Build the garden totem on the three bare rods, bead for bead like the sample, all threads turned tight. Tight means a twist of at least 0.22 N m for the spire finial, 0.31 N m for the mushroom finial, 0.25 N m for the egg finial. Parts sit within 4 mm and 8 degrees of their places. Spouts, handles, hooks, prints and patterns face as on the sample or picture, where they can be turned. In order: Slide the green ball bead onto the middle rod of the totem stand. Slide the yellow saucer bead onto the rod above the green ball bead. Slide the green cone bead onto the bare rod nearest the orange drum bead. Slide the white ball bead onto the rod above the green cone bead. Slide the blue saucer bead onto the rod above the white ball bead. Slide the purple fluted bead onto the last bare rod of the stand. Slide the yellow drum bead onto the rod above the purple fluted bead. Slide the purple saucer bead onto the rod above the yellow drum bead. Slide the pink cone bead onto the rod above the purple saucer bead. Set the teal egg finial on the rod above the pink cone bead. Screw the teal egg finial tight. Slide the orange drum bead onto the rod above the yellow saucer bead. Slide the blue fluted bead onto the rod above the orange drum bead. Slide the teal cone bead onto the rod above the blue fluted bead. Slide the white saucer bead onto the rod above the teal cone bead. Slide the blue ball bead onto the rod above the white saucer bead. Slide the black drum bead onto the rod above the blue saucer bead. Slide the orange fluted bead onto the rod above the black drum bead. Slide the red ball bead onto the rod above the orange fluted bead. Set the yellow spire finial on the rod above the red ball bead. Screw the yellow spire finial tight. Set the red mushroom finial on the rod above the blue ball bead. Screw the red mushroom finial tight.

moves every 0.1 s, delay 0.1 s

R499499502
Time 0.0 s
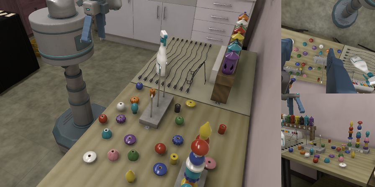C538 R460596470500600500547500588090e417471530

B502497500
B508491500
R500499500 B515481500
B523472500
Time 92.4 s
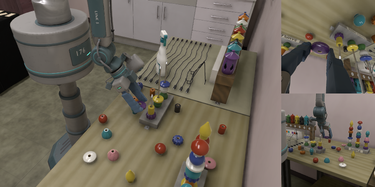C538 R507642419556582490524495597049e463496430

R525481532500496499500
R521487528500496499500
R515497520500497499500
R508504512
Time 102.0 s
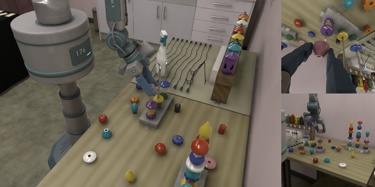C538 R519636432557582492519497598045e470488445

R500501502
hold
R499498501
hold
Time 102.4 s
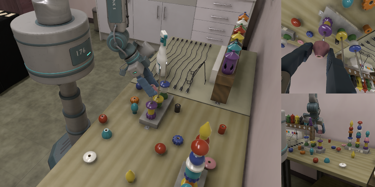C538 R519637433557582493518496598045e472490445

hold
R499499500
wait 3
R499504500
R499509500
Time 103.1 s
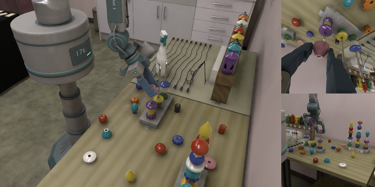C538 R519637433557582493518496598045e472490445

R499512500
R499513500
R499518501
R499522501
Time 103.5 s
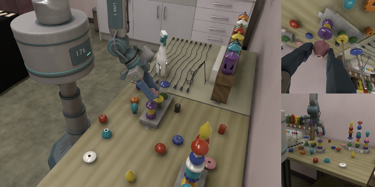C538 R519642432557582493517496598045e474495443

R499521501
R499516500500500500510
R499507501500500500508
R499501501
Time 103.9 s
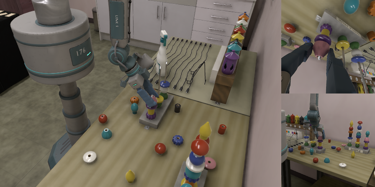C538 R519651432557582493517496598045e477504440

hold
hold
hold
R494494502
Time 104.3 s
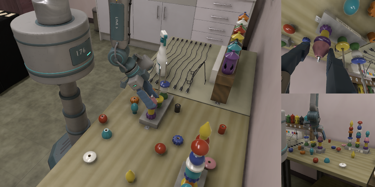C538 R519652433557582493517496598053e477504440

R488489504
R481485507
R477484508499500501500
R478489508499499503500
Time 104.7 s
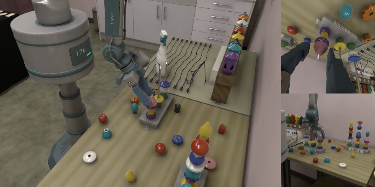C538 R513647434557582493518497598053e475501440

R483497508498498506500
R486504509497497510500
R486508511496495514500
R487511512496493515500
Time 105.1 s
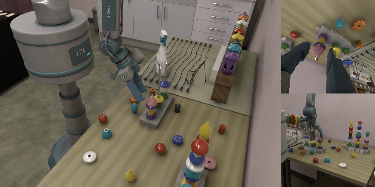C538 R506647438548587492514502599053e474496442

R487512512497493516496
R487513511498493517500
R488513511499493517500
R488515511501494517500
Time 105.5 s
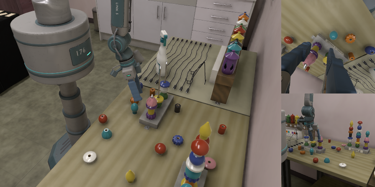C538 R501653442527596492502507600049e479496449

R488516511502495516500
R489516511503496514500
R490516510504497512500
R493515506503498508500
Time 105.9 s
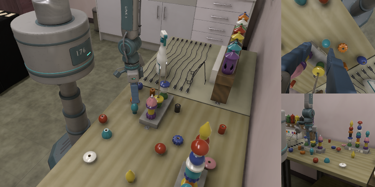C538 R496660447505600497494503600049e484500453

R495513503
R497508502
R498502501500500500500
hold
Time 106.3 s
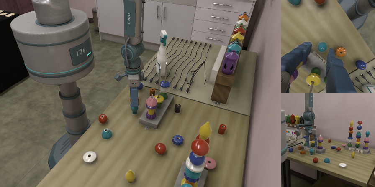C538 R495665449500600500492500600049e487506453

hold
R501505500
R501513500
R501520500
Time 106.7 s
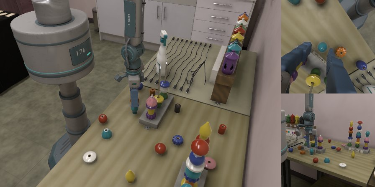C538 R495667449500600500492500600049e487507453

R500523499
R500520498
R499514498
R499507499
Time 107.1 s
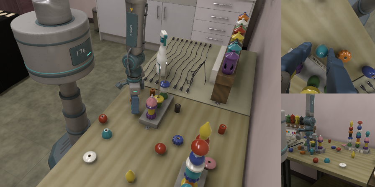C538 R496676448500600500492500600049e489516451

hold
hold
R500498500500500500460
R500498500500500500460
R500499500500500500460
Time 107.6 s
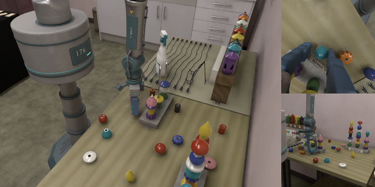C538 R496677448500600500492500600049e490518450

R499499500500500500460
R499499500500500500490
R499499500500500500490
R499499501500500500490
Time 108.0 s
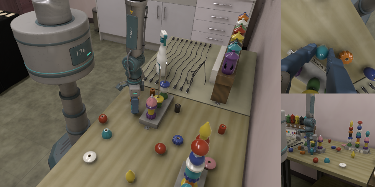C538 R496677447500600500492500600035e490518450

hold
hold
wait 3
R500491500
R500483500
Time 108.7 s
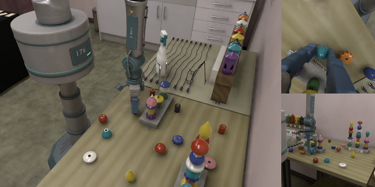C538 R496677448500600500492500600035e490518450

R499478500500497500500
R498476501500494500500
R499474501500490500500
R499473501501486501500
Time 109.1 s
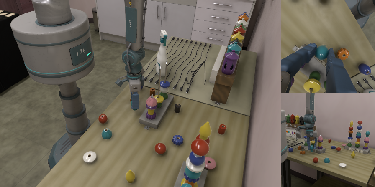C538 R496669447500600500488500599035e488510451

R499474501501483502500
R499475500501482501500
R500476500501482501500
R500477500501482501500
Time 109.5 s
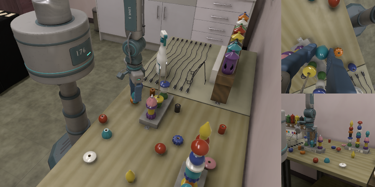C538 R496658447498600501465499594035e484500453

R500478500501482501500
R500478499501482500500
R500478498501482500500
R501479498501483501500
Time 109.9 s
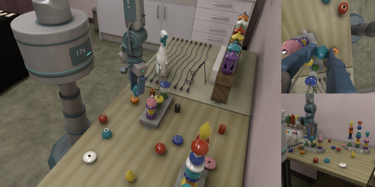C538 R496649447497600502441497580035e480492455

R502480497501482501500
R503480496500482500500
R503480495500482499500
R503480495501482499500
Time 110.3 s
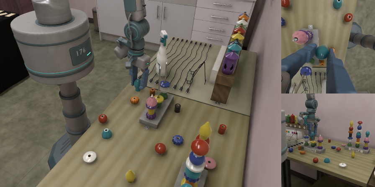C538 R497640446496600502421496561035e476485457

R504480494501482500500
R506481492500483500500
R507481490500483499500
R507481489500482499500
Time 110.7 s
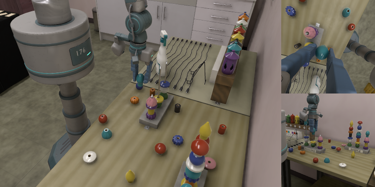C538 R499632443496600502408496538035e472479458

R508482488500482499500
R510483486500482498500
R512483484499482498500
R513484482499483498500
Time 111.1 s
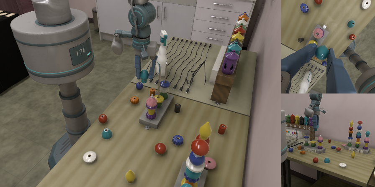C538 R503625437498600502401498511035e468475458

R512487483499486498500
R511492484499489499500
R508499488499493499500
R504506494
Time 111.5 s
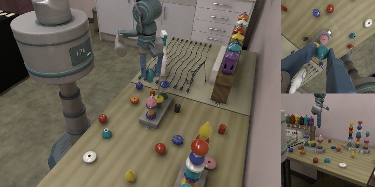C538 R508620429500600500401500489035e466475457

R501505498
R500501500
hold
R499498501500499500500
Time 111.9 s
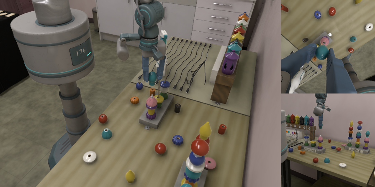C538 R510622427500600500401500487035e467477455

hold
R499499501500500500500
R499500501
R500505501
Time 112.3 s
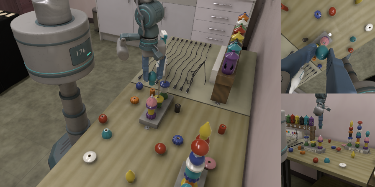C538 R510622427500600500401500486035e467477455

R501512501
R501521501
R501525501
R500523501
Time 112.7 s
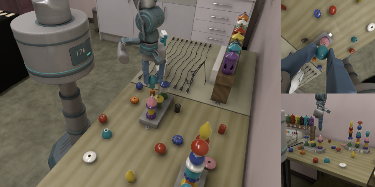C538 R510627427500600500401500487035e470481454

R499517501
R499511501
R499508501
R499506501
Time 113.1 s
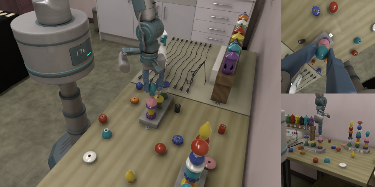C538 R510636428500600500401500487035e474487451

R499505501
R499503501
hold
R499501501
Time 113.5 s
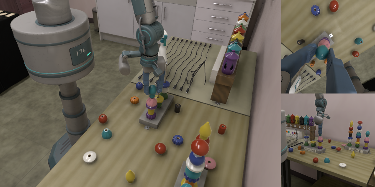C538 R511638428500600500401500487035e475489451

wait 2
R499500503500512500500
R499500505500526500500
R500500507500539500500
R502500509500547499500
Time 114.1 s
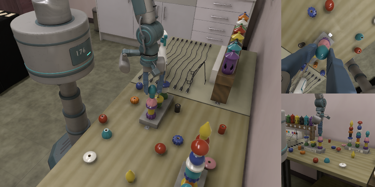C538 R511638428500600500400500505034e475488451

R503500509501552499500
R505500508501553499500
R507500507501553499500
R508500506500552499500
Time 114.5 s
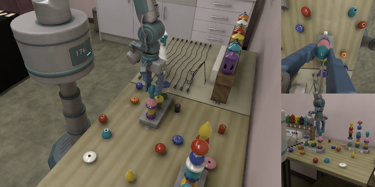C538 R512638431499600499430500571034e476488453

R509500504500552499500
R509500503500553498500
R510500501500553498500
R510500499500553499500
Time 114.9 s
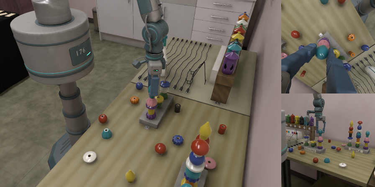C538 R515638432499600500501500600035e478489454

R509500497499553499500
R509500496499552499500
R508500494499552499500
R506500493499553499500
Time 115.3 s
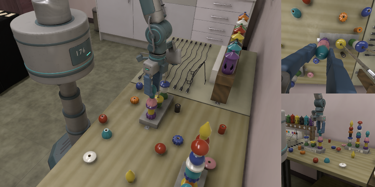C538 R518638431499600501571500570035e479491454

R505500492499553499500
R503500492499553499500
R502500491499553500500
R500500491499553500500
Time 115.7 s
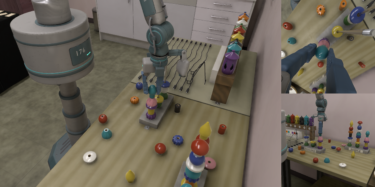C538 R519639428500600501600500499035e478492452

R498500492499553500500
R496500493499553500500
R495500494499553500500
R494500495499553501500
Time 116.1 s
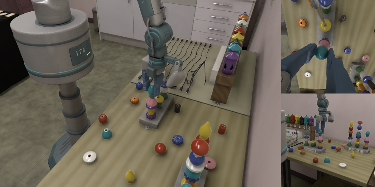C538 R518639425501600501570500428035e477492450

R493500496499553501500
R492500498500552500500
R493500499500545500500
R495500500500535500510
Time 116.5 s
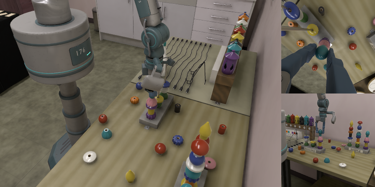C538 R515639424500600500499500400035e476491449

R497500500500520500509
hold
hold
hold
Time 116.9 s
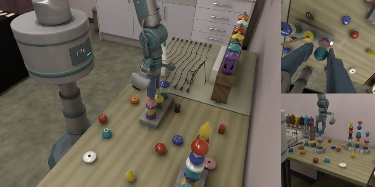C538 R514639423500600500467500406044e475491449

hold
hold
R501499499500488500500
R503499498500474500500
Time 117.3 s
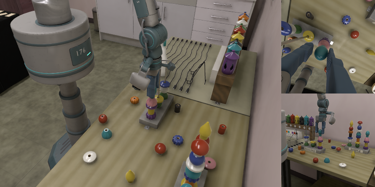C538 R514639423500600500467500405044e475491449

R506499498500460500500
R509499500499451500500
R510498503499447500500
R508498506500446500500
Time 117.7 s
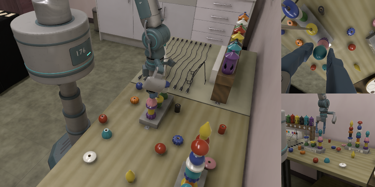C538 R516639422500600500522500402044e476492449

R507499507500445500500
R506499508500445500500
R505499509500446500500
R503499510500446499500
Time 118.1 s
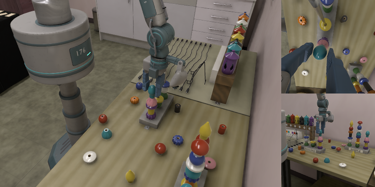C538 R520639425499600500586500449044e478493451

R500499511500446499500
R498498511500446500500
R496498510500446500500
R495499509500446500500
